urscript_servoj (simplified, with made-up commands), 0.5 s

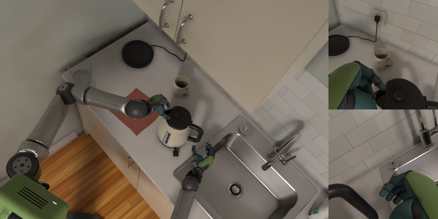R joints 68 9 -76 56 39 -19 104, 772 104 109, 24 87 -43, 97 -26 0, 50, tips 15 14 124, 21 79 125, 4 79 125, -12 80 122, -28 82 109. L joints 83 50 -64 102 49 -91 121, 654 264 274, 50 -39 -77, -46 -88 15, 26, tips 15 -19 124, 15 -75 125, 6 -44 75, -10 -41 66, -21 -39 60. Camera 246 -233 1530, 28 36 -89, 90 -42 11
right: servoj([1.1949, 0.1613, -1.3197, 0.9705, 0.6723, -0.3296, 1.8148])
right: rq_move(123)
right: set_thumb([0.015, 0.014, 0.124])
right: set_index([0.021, 0.079, 0.125])
right: set_middle([0.004, 0.079, 0.125])
right: set_ring([-0.012, 0.080, 0.122])
right: set_little([-0.028, 0.082, 0.109])
left: servoj([1.4539, 0.8696, -1.1189, 1.7814, 0.8485, -1.5864, 2.1156])
left: rq_move(187)
left: set_thumb([0.015, -0.019, 0.124])
left: set_index([0.015, -0.075, 0.125])
left: set_middle([0.006, -0.044, 0.075])
left: set_ring([-0.010, -0.041, 0.066])
left: set_little([-0.021, -0.039, 0.060])

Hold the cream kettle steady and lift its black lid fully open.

right: rq_move(122)
right: set_middle([0.004, 0.080, 0.125])
right: set_little([-0.027, 0.082, 0.109])
left: servoj([1.6414, 0.8163, -1.3918, 1.7011, 0.8575, -1.5638, 2.1538])
left: rq_move(186)
left: set_thumb([0.015, -0.018, 0.124])
left: set_middle([0.006, -0.044, 0.074])
